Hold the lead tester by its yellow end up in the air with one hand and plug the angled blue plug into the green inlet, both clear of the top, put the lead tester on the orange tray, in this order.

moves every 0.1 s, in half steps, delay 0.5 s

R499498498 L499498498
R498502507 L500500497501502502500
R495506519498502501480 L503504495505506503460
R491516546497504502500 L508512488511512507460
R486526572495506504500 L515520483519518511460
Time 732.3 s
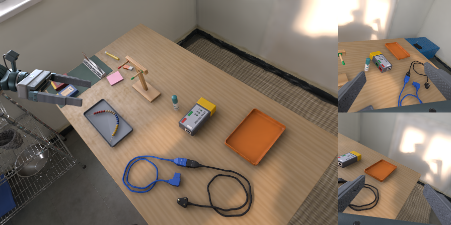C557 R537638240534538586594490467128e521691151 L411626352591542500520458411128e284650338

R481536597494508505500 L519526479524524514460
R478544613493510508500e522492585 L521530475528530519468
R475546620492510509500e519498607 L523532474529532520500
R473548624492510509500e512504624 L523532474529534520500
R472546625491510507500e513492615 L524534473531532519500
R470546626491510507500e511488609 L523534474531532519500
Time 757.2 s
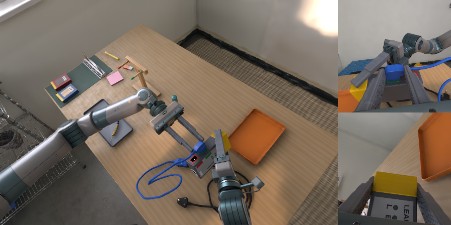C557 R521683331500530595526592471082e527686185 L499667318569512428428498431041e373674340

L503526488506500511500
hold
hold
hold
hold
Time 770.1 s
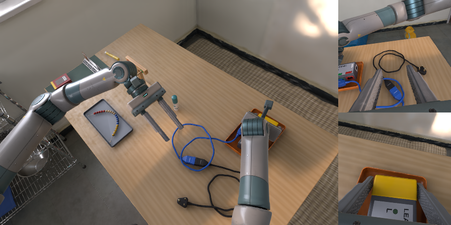C557 R573703357543576550575501434107e519652241 L481657325557552437427497432053e362645352

R475388472
R480408475
R485430481
R490456488
hold
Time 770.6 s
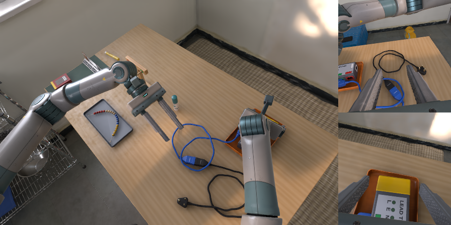C557 R568686351543575550576500435110e525646234 L481657325557552437427497432053e362645352

hold
hold
hold
hold
hold
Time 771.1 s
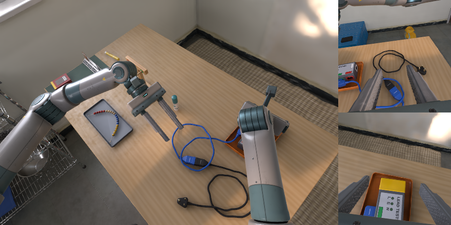C557 R566673348543575550576500435110e528640232 L481657325557552437427497432053e362645352

hold
hold
hold
hold
hold
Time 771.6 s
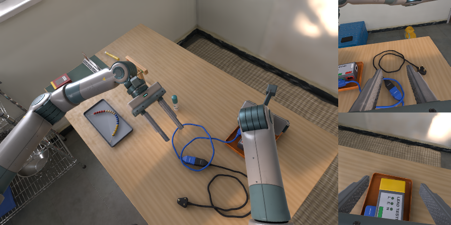C557 R566672348543576550576500435110e528639232 L481657325557552437427497432053e362645352

hold
hold
hold
hold
hold
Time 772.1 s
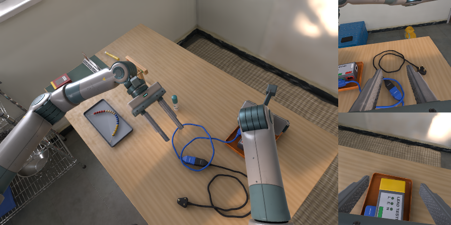C557 R566672348543576550576500435110e528639232 L481657325557552437427497432053e362645352

done
